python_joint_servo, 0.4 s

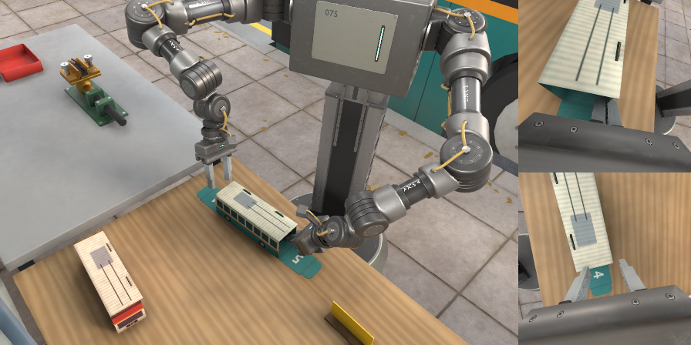R joints 92 42 -109 118 -58 -19 87, 505 -216 914, 27 20 -94, 93 -29 21, 52. L joints 72 18 -103 70 -39 27 39, 529 15 818, -21 -68 -71, -96 29 0, 1. Torso joints 766. Base. Camera 1218 244 1741, -66 -31 -69, -43 90 0
right.servo_j([1.607, 0.729, -1.900, 2.060, -1.004, -0.324, 1.521])
right.gripper.move(0.052)
left.servo_j([1.255, 0.317, -1.804, 1.227, -0.686, 0.468, 0.686])
left.gripper.move(0.001)
torso.move(0.766)
base.move(0.000, 0.000, 0.000)

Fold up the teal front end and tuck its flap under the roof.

right.servo_j([1.534, 0.885, -1.963, 2.049, -0.883, -0.396, 1.299])
left.servo_j([1.262, 0.312, -1.831, 1.219, -0.661, 0.481, 0.700])
left.gripper.move(0.000)
